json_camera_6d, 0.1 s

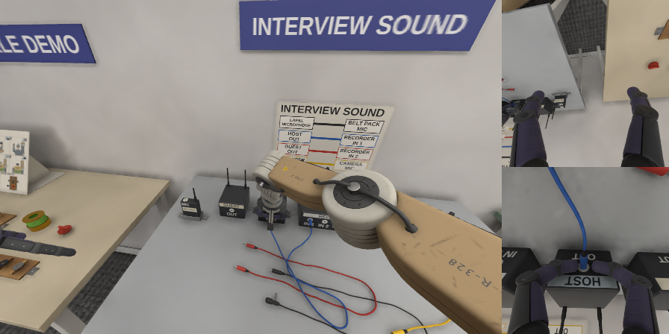R 73 181 695, 6 58 81, -99 -9 14, 18, tips 0 -18 131, 0 17 131. L -452 166 415, 13 48 87, -96 -14 22, 126, tips 0 75 146, 0 -74 147. Base. Head -5 32. Camera 561, 0 -85 -53
{"right": {"position": [0.073, 0.181, 0.695], "rotation": [-0.153, 0.812, -0.563, -0.986, -0.089, 0.140], "gripper": 0.018, "thumb": [0.000, -0.018, 0.131], "index": [0.000, 0.017, 0.131]}, "left": {"position": [-0.452, 0.166, 0.415], "rotation": [-0.230, 0.867, -0.443, -0.964, -0.142, 0.223], "gripper": 0.126, "thumb": [0.000, 0.075, 0.146], "index": [0.000, -0.074, 0.147]}, "base": [0.000, 0.000, 0.000], "head": [-0.087, 0.558]}

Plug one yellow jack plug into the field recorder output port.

{"right": {"position": [0.073, 0.178, 0.686], "rotation": [-0.153, 0.812, -0.563, -0.986, -0.089, 0.140], "gripper": 0.018, "thumb": [0.000, -0.018, 0.131], "index": [0.000, 0.018, 0.131]}, "left": {"position": [-0.452, 0.166, 0.415], "rotation": [-0.230, 0.866, -0.443, -0.964, -0.141, 0.224], "gripper": 0.126, "thumb": [0.000, 0.075, 0.146], "index": [0.000, -0.074, 0.147]}, "base": [0.000, 0.000, 0.000], "head": [-0.087, 0.558]}
